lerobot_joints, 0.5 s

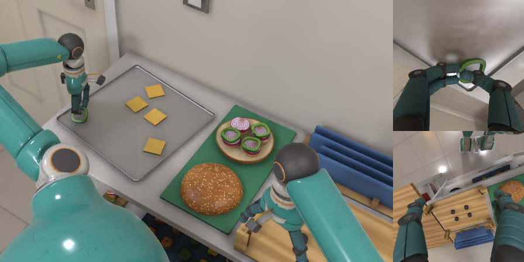R joints 156 83 -80 122 136 -102 -12, 323 -184 283, 0 0 -100, 0 100 0, 126, tips 0 -75 146, 12 74 147, -12 74 147. L joints 107 131 -97 108 -75 74 -136, 312 582 31, -1 0 -100, -67 -74 1, 0, tips 0 11 130, 12 -5 131, -12 -6 131. Torso joints 368. Base. Camera -149 -472 1168, 44 50 -74, 78 -63 4
{"right_j1.pos": 156.4, "right_j2.pos": 83.4, "right_j3.pos": -80.1, "right_j4.pos": 122.5, "right_j5.pos": 135.9, "right_j6.pos": -102.4, "right_j7.pos": -12.3, "right_grip.pos": 100, "right_thumb_x.pos": 0.0, "right_thumb_y.pos": -74.9, "right_thumb_z.pos": 145.6, "right_index_x.pos": 11.5, "right_index_y.pos": 73.6, "right_index_z.pos": 146.7, "right_middle_x.pos": -11.5, "right_middle_y.pos": 73.6, "right_middle_z.pos": 146.7, "left_j1.pos": 106.5, "left_j2.pos": 131.4, "left_j3.pos": -97.2, "left_j4.pos": 107.9, "left_j5.pos": -75.0, "left_j6.pos": 73.6, "left_j7.pos": -135.6, "left_grip.pos": 0, "left_thumb_x.pos": 0.0, "left_thumb_y.pos": 10.8, "left_thumb_z.pos": 130.0, "left_index_x.pos": 11.5, "left_index_y.pos": -5.1, "left_index_z.pos": 131.5, "left_middle_x.pos": -11.5, "left_middle_y.pos": -5.8, "left_middle_z.pos": 130.9, "t1.pos": 368.5, "forward.pos": 0.0, "left.pos": 0.0, "turn_left.pos": 0.0}

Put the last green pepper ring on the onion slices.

{"right_j1.pos": 156.4, "right_j2.pos": 83.4, "right_j3.pos": -80.1, "right_j4.pos": 122.5, "right_j5.pos": 135.9, "right_j6.pos": -102.4, "right_j7.pos": -12.3, "right_grip.pos": 100, "right_thumb_x.pos": 0.0, "right_thumb_y.pos": -74.9, "right_thumb_z.pos": 145.6, "right_index_x.pos": 11.5, "right_index_y.pos": 73.6, "right_index_z.pos": 146.8, "right_middle_x.pos": -11.5, "right_middle_y.pos": 73.6, "right_middle_z.pos": 146.8, "left_j1.pos": 106.5, "left_j2.pos": 131.6, "left_j3.pos": -96.7, "left_j4.pos": 107.9, "left_j5.pos": -74.8, "left_j6.pos": 74.2, "left_j7.pos": -135.7, "left_grip.pos": 0, "left_thumb_x.pos": 0.0, "left_thumb_y.pos": 8.1, "left_thumb_z.pos": 128.6, "left_index_x.pos": 11.5, "left_index_y.pos": -3.4, "left_index_z.pos": 130.1, "left_middle_x.pos": -11.5, "left_middle_y.pos": -4.2, "left_middle_z.pos": 129.7, "t1.pos": 368.4, "forward.pos": 0.0, "left.pos": 0.0, "turn_left.pos": 0.0}
